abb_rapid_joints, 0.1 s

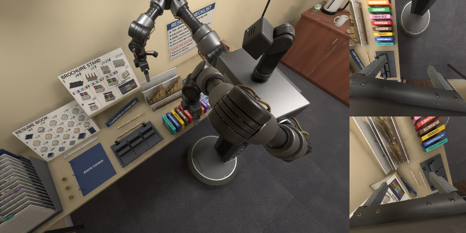R joints -31 125 24 116 -66 22 137, 425 -470 430, 0 0 -100, 0 100 0, 110. L joints 136 -9 -99 116 -53 33 -137, 312 -60 495, 0 0 -100, 0 100 0, 110. Torso joints 920. Base. Camera 520 286 1184, -17 -46 -87, -92 39 -3
T_ROB_R: MoveAbsJ [-30.9,125.1,24.1,115.6,-66.1,21.5,136.8], vmax, fine, tool0;
T_ROB_R: g_MoveTo 110.0;
T_ROB_L: MoveAbsJ [136.1,-8.5,-98.7,116.4,-52.9,33.0,-137.4], vmax, fine, tool0;
T_ROB_L: g_MoveTo 110.0;
Set_torso [920.3];
Set_base [0.0,0.0,0.0];

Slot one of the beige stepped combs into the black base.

T_ROB_R: MoveAbsJ [-30.6,124.9,24.0,115.7,-66.3,21.5,136.8], vmax, fine, tool0;
T_ROB_L: MoveAbsJ [136.2,-8.6,-98.6,116.4,-52.9,33.0,-137.3], vmax, fine, tool0;
Set_base [0.1,0.0,-5.7];
